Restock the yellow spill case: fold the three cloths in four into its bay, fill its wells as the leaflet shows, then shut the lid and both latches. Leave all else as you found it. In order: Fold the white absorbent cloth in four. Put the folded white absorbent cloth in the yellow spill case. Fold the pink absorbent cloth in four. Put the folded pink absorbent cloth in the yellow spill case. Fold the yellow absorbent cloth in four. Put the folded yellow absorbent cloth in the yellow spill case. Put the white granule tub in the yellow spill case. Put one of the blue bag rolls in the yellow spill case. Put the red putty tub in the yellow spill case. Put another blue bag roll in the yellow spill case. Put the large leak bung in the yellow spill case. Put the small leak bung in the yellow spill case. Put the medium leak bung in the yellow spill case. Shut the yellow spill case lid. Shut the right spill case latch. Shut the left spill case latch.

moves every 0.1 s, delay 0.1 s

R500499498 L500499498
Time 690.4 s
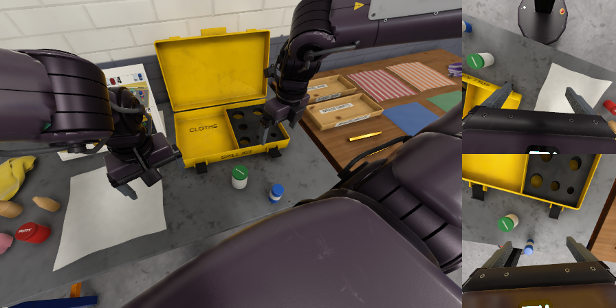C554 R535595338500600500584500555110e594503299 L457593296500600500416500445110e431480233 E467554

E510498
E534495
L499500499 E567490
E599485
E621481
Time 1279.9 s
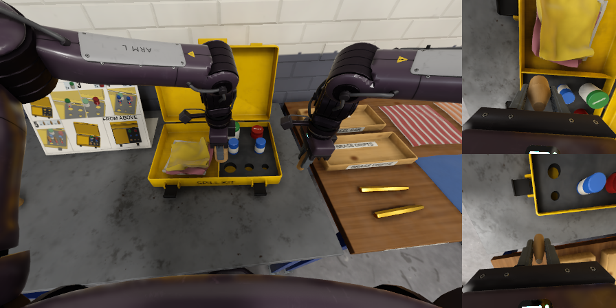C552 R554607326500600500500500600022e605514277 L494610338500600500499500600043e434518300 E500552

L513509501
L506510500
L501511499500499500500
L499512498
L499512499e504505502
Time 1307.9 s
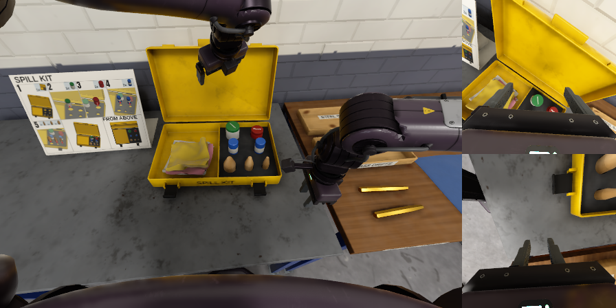C552 R552615301500600500499500600034e614520271 L488561381481576562588484545109e448494286 E500552

L492482525506512506500
L493485523506511506500e494505505
L495487522506510505500e493508508
L495489522505509505500e495509508
L495489522505509505500e495509508
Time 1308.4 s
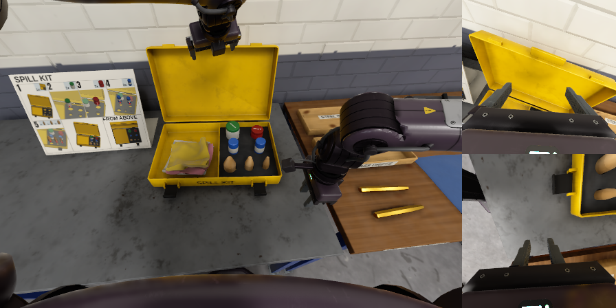C552 R553615301500600500499500600034e614520271 L485552395488567574597491524109e444497288 E500552

L495491521505509504500e493511509
L495491521505509504500e494510508
L496493521505510505500e496511508
L497494519505509505500e496512509
L498497510503505502500e497510507
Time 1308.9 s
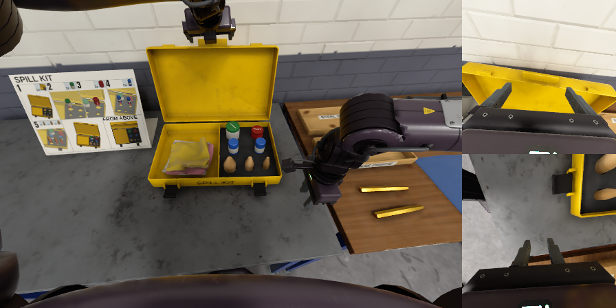C552 R553615301500600500499500600034e614520271 L483548407496559581600499506109e441501292 E500552

L499498502
L499499498501500500500
hold
hold
L499504504
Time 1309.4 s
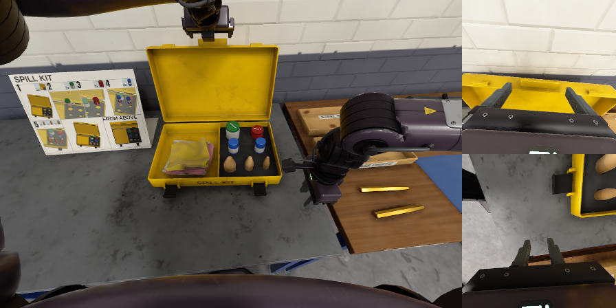C552 R553615301500600500499500600034e614520270 L483548409497557582600500503109e440502292 E500552

L500509509
L500511510
L499508508
L499506507
L499505506
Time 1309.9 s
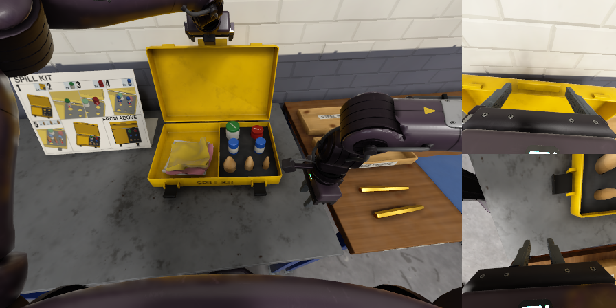C552 R553615301500600500499500600034e614520270 L484552414497558582600500503109e443507295 E500552

L498506506e504514508
L498505506e503515508
L498505506
L499503505
hold
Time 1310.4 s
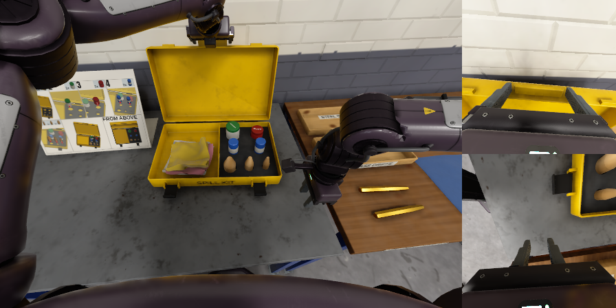C552 R553615301500600500499500600034e614520270 L484556419497557582600500504109e446512298 E500552

L498499499
hold
L498500498
L498500498500500500497
hold
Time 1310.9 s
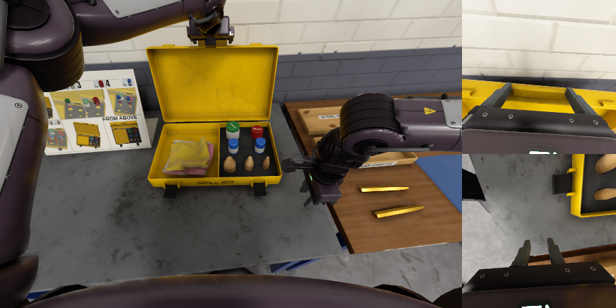C552 R553615301500600500499500600034e614520270 L484556419497557582600500504109e446512298 E500552

hold
hold
hold
L499499498500500499497
hold
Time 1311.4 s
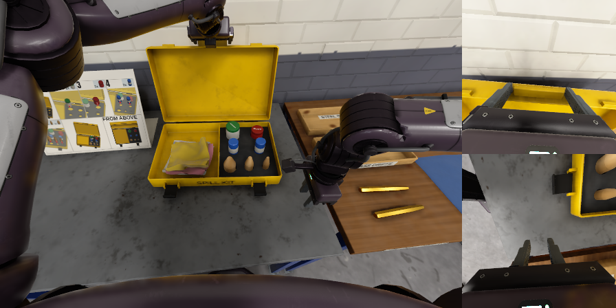C552 R553615301500600500499500600034e614520270 L483556419497557582600500504103e445512298 E500552

L498500498500500500497
hold
L499499498500500500497
hold
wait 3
L499497489
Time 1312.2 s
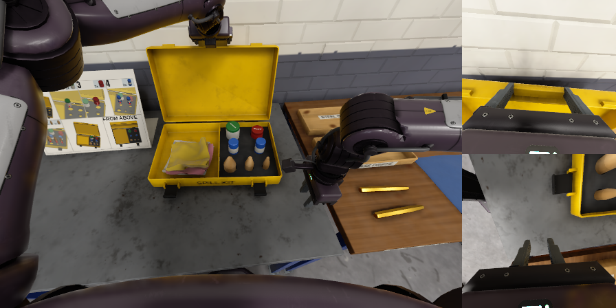C552 R553615301500600500499500600034e614520270 L483556419497558582600500503100e445512298 E500552

L499494479e485494497
L499493473499500500500e483494496
L500494473
L500496475
L500497476498499500500
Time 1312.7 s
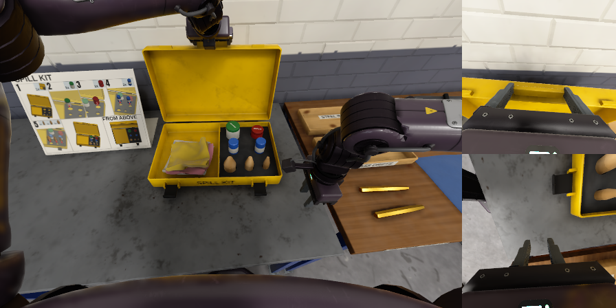C552 R553615301500600500499500600034e615520270 L484553407498558582600500503100e436506294 E500552

L500498475
L500499475
L500500475498499500500
L500501475
L500502475498500500500
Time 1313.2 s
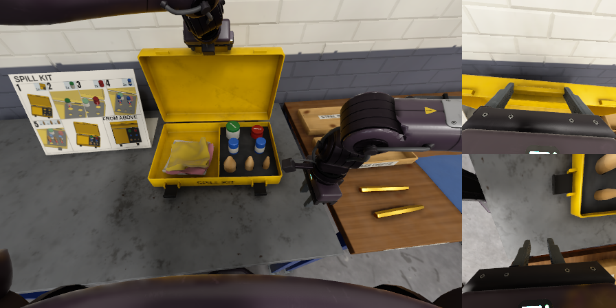C552 R553615301500600500499500600034e615520270 L484552394497559581600500503100e429502291 E500552

L500503475
L500504476
L500505476498500500500e495495495
L500506476
L500506476498499500500
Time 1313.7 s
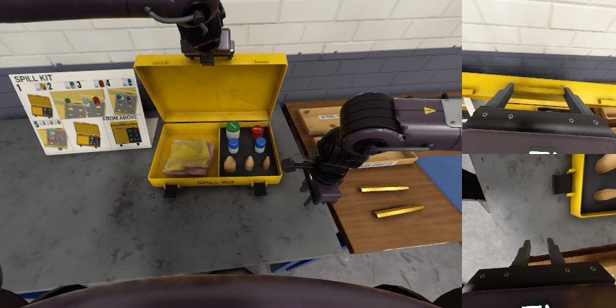C552 R553615301500600500499500600034e614520271 L485554382498560580600500503100e424499287 E500552

L500507477
L500508477498500500500
L500509477
L500510478498500500500e500494495
L500510478e501493494
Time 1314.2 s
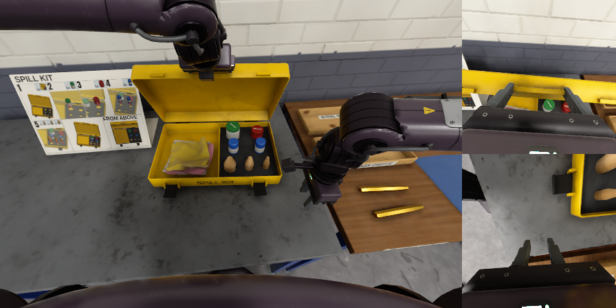C552 R553615301500600500499500600034e614520271 L485558369498562579600500503100e421497284 E500552

L500511479498500500500
L500512479
L500513480498499500500
L500514480
L500514480498500500500
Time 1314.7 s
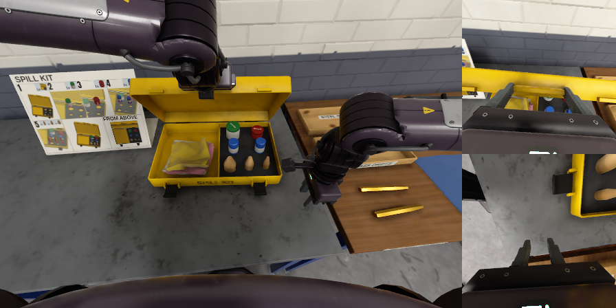C552 R553615302500600500499500600034e614520271 L485564358498563577600500504100e421496283 E500552

L500515481
L500514483
L500510490
hold
hold
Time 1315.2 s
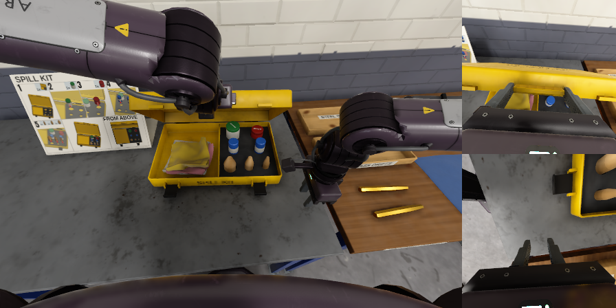C552 R553615302500600500499500600034e614520271 L486569351498564577600500503100e421496284 E500552

hold
L499507493499499500500
L499514485498499500500e505499501
L499517482e508494498
L499517483499500500500e511491496
L499517484e511495499
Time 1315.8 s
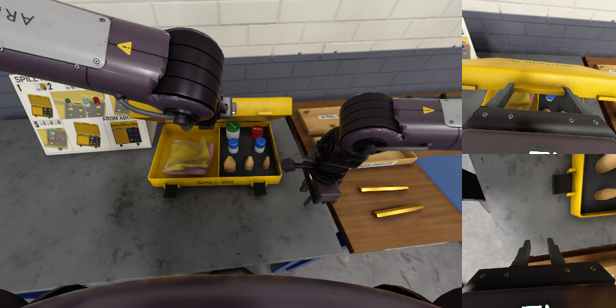C552 R553615302500600500499500600034e614520271 L485574344498565576600500503100e423494282 E500552

L499517484499499500500
L499518484498499500500
L499519485
L499519485499500500500
L499519486
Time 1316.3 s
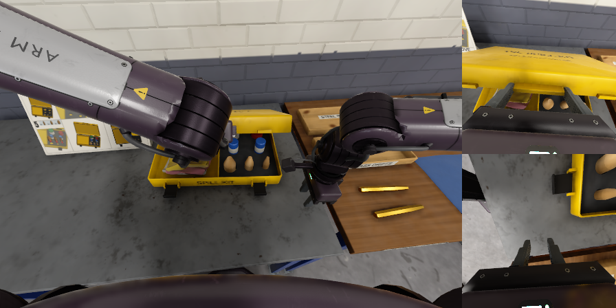C552 R553615301500600500499500600034e614520271 L486584335498567574600500503100e428495285 E500552

L499520487499500500500
L499520488
L499521489499499500500e516506509
L499521490
L499521491499500500500
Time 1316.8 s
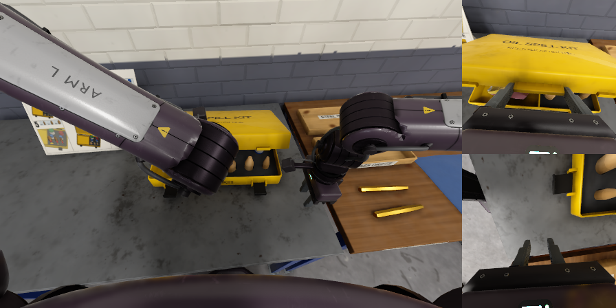C552 R553615302500600500499500600034e614520271 L486596329498568574600500503100e437499290 E500552

L499522491498500500500
L499522492
L499522493
L499522494499499500500
L499522494
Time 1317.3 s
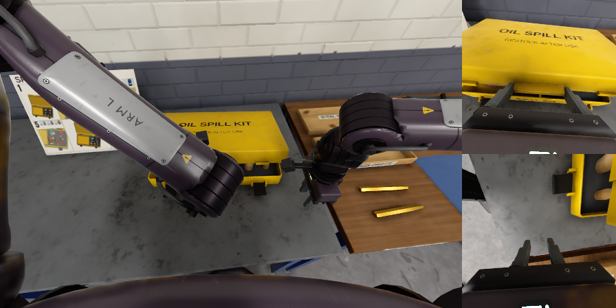C552 R553615302500600500499500600034e614520271 L486608324498569572600500503100e445506295 E500552

L499520496
L499517497499500500500e510510505
L499514497
L499513498499499500500
L499511498
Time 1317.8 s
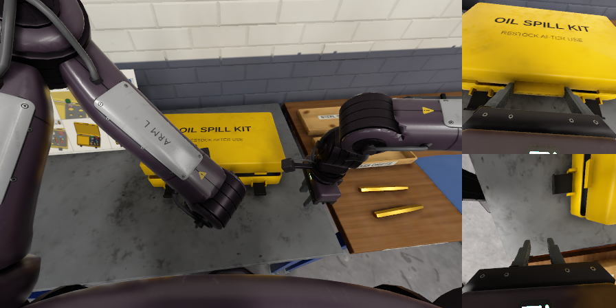C552 R553615302500600500499500600034e614520271 L486619322498570571600500503100e451512298 E500552

L499509499
L499508499
L499506499
L499504499
L499502499
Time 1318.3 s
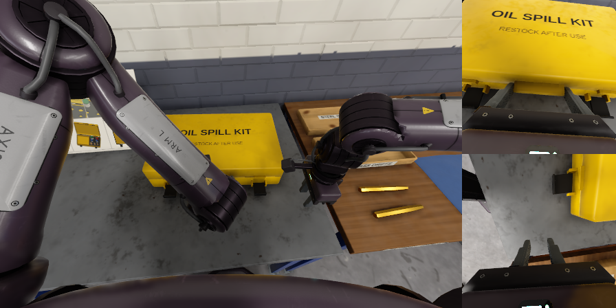C552 R553615301500600500499500600034e614520271 L486624322498570571600500503100e453516300 E500552

L499502499
hold
hold
R495501499503493498497
R490502498505487496500
R488503497506486495500
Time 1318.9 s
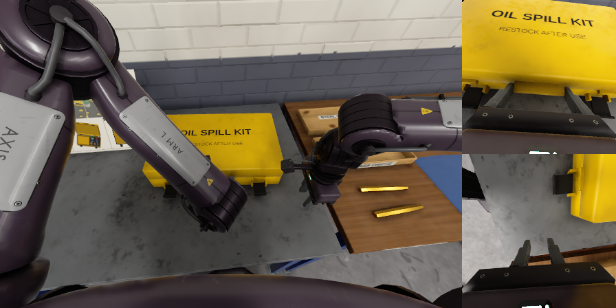C552 R551616301502600503491497600034e612519274 L486624322498570571600500503100e453516300 E500552

R488504497506486495500e482490515
R489504497506485495495
R489503498507485495500
R489504499507485495496
R489504499506486495500
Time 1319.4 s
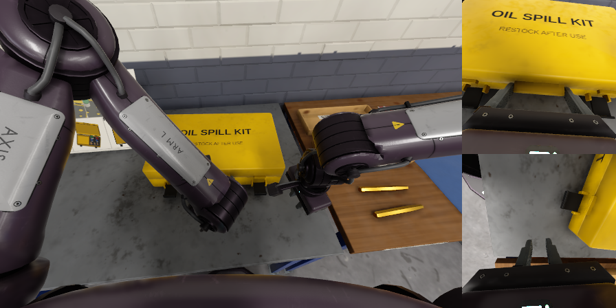C552 R545618300509598517464488592022e602514282 L486624322498570571600500503100e453516300 E500552

R489504499506486495497
R489504499506485495500
R490504499506485495497
R490504500506486495500
R490505500506486495497e482510516
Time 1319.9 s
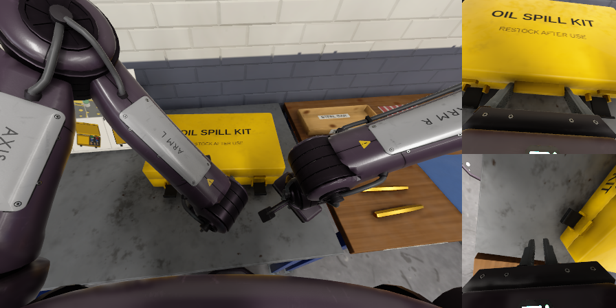C552 R540621300512594531438483577017e589513291 L486624322498570571600500503100e453516300 E500552

R490505500506485495500e491527518
R491505500507485495497e495535518
R491505500507486495496e491530516
R490505500507485495500e484520513
R490505501507484495500e478508510
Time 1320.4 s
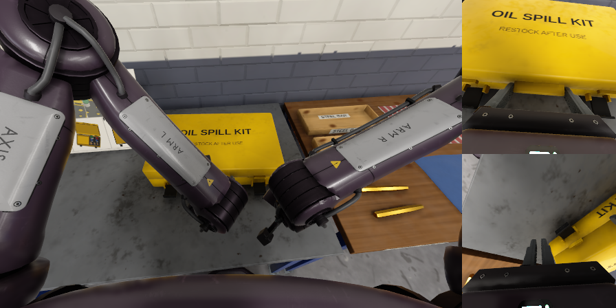C552 R535623301510589545418482554009e582527299 L486623322498570571600500503100e453515300 E500552

R490506501507484494500e474501510
R489506501507485494500e468496509
R489506501507485495500e465492506
R490506501507484495497e465491504
R490506501506484494500e465492502
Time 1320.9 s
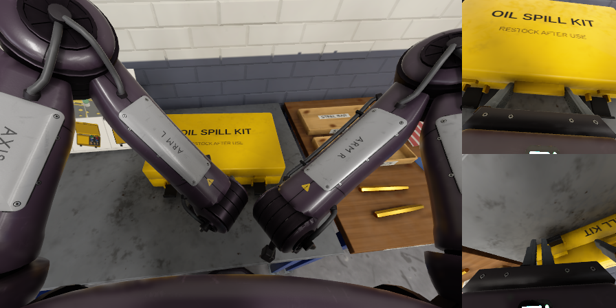C552 R530627302503581558404486524009e564525304 L486623322498570571600500503100e454516300 E500552

R491506501506485495500e467495500
R495504500504491497500e486504501
R498501499501498499505e511513504
R500500499500500500497e518516504
R498502500503494498500e500509502
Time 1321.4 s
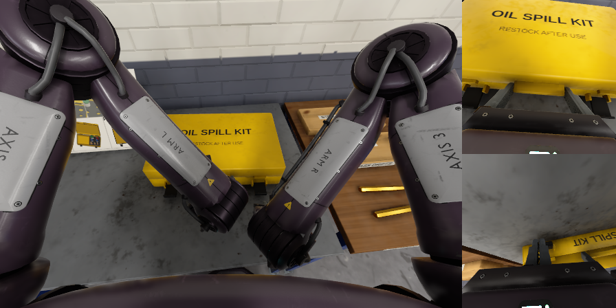C552 R527630303497577564401491507002e558528305 L486624322498570571600500503100e454516300 E500552

R494505501505488496500e482501500
R493506502507485495500e484504501 L499502499
R495507502507485495500e498513503
R498508503504490496500e510513503
R499509505
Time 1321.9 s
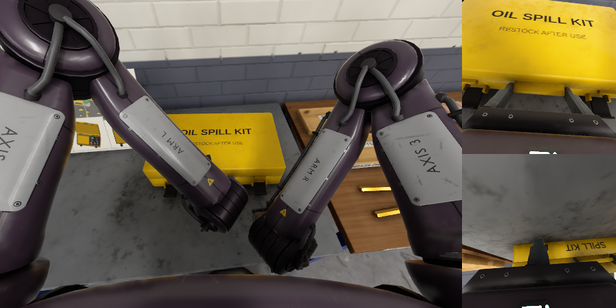C552 R525633304488571569401499483000e554533306 L486623322498570571600500503100e454516300 E500552

R499509506
R498507507
R499503507
R499501507
R498500507
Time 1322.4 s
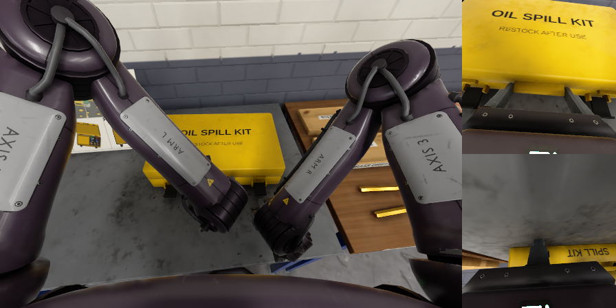C552 R525637309487571569402500482000e558528305 L486624322498570571600500503100e453516300 E500552

R498499507500499500500
R499499504
R499499501
hold
hold
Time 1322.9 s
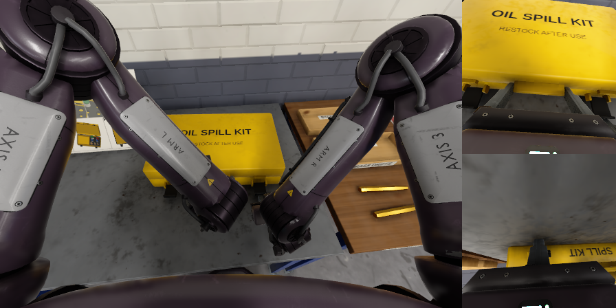C552 R525637312487571569402500481000e557523304 L486624322498570571600500503100e453516300 E500552

R498495501
R498490501
R498489501
R498490501
R499491502e509495497
